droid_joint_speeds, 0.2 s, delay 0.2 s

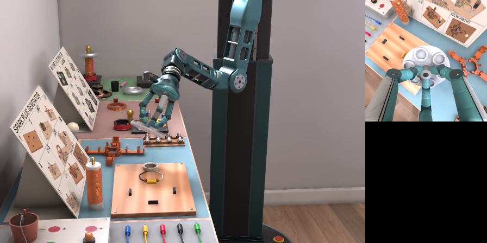R joints 51 5 115 44 -68 109, 439 -306 951, 44 -37 -82, -89 -28 -35, 17, tips 0 -17 152, 15 8 151, -14 8 151. Torso joints 720. Base. Camera 1976 -125 1470, -95 -5 -31, -6 100 1

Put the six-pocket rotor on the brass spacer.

[-0.01, 0.01, -0.02, -0.01, 0.01, 0.00, 0.98, 0.000, 0.000, 0.000, 0.000, 0.000, 0.000, 0.000, 0.000, 0.000, 0.000, -0.298, 0.003, -0.14]
